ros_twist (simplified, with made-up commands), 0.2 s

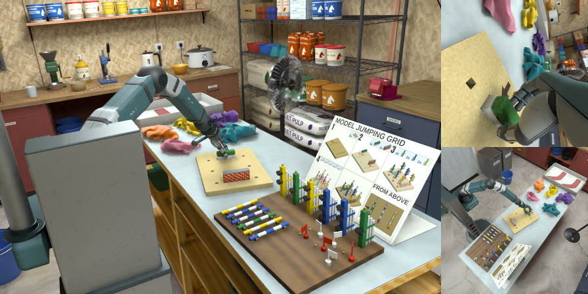R 474 -591 50, -18 -44 -88, 93 -37 0, 38, tips 15 19 124, 21 73 125, 5 72 125. Base. Camera -913 20 684, 85 -36 -37, -42 -91 -7

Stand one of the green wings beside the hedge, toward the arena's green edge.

twist: {linear: {x: 0.000, y: 0.000, z: 0.039}, angular: {x: 0.00, y: 0.00, z: 0.00}}
gripper: {position: 0.037}
thumb: {thumb_x: 0.000, thumb_y: 0.006, thumb_z: 0.000}
index: {index_x: 0.000, index_y: 0.000, index_z: 0.000}
middle: {middle_x: 0.000, middle_y: 0.000, middle_z: 0.000}
cmd_vel: {linear: {x: 0.000, y: 0.000}, angular: {z: 0.00}}
